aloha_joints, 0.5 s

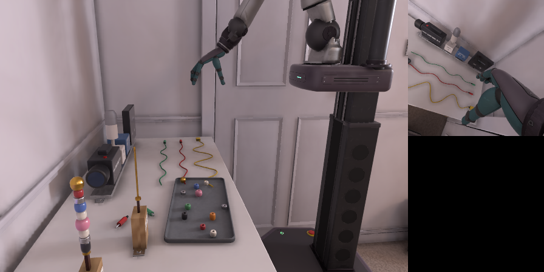R joints -4 22 -22 128 -73 -17 64, 471 -65 295, 0 0 -100, 100 0 0, 96, tips 15 -12 123, 21 106 124, 4 106 125, -13 107 122, -28 104 102. Torso joints 808. Base. Camera 478 1068 401, 1 -96 -28, -100 -1 0
[-0.071, 0.384, -0.376, 2.228, -1.266, -0.292, 1.110, 1.00, 0.015, -0.012, 0.123, 0.021, 0.106, 0.124, 0.004, 0.106, 0.125, -0.013, 0.107, 0.122, -0.028, 0.104, 0.102, 0.808, 0.000, 0.000, 0.000]

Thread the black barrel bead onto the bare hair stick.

[-0.081, 0.400, -0.387, 2.228, -1.222, -0.303, 1.072, 1.00, 0.015, -0.012, 0.123, 0.021, 0.106, 0.124, 0.004, 0.106, 0.125, -0.013, 0.107, 0.122, -0.028, 0.104, 0.102, 0.756, 0.000, 0.000, 0.000]
